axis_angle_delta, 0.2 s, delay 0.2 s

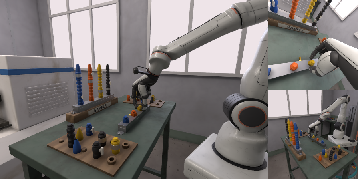R 478 131 874, 0 1 -100, 97 -26 0, 13, tips 13 41 177, 31 88 178, 9 63 99, -14 59 88, -31 58 80. Base. Camera -11 609 1108, 73 -65 -20, -66 -75 1

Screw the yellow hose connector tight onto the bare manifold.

position: 0.0 0.0 0.0; gripper: 0.0; thumb: -0.2 1.9 -0.2; index: 0.3 -1.8 -0.3; middle: 0.0 0.0 0.0; ring: 0.0 0.0 0.0; little: 0.0 0.0 0.0
base: 0.0 0.0 0.0
